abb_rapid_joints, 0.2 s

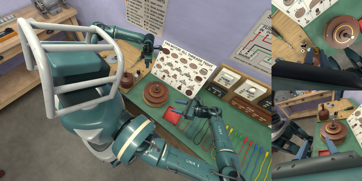R joints 89 75 -109 103 -30 66 -98, 372 -230 212, -17 85 -50, 98 19 -1, 55. L joints 101 25 -105 86 -79 81 12, 505 100 223, 0 0 -100, -73 -69 0, 20. Torso joints 448. Base. Camera -10 -288 928, 36 37 -85, 68 -74 -3
T_ROB_R: MoveAbsJ [89.2,75.0,-108.8,102.6,-29.9,66.1,-98.3], vmax, fine, tool0;
T_ROB_R: g_MoveTo 55.0;
T_ROB_L: MoveAbsJ [101.4,25.0,-105.1,85.8,-78.5,80.7,11.7], vmax, fine, tool0;
T_ROB_L: g_MoveTo 20.2;
Set_torso [448.1];
Set_base [0.0,0.0,0.0];

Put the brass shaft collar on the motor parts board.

T_ROB_R: MoveAbsJ [89.2,75.0,-108.8,102.6,-29.9,66.1,-98.4], vmax, fine, tool0;
T_ROB_L: MoveAbsJ [101.6,30.1,-106.3,83.5,-78.5,80.9,12.2], vmax, fine, tool0;
T_ROB_L: g_MoveTo 10.4;
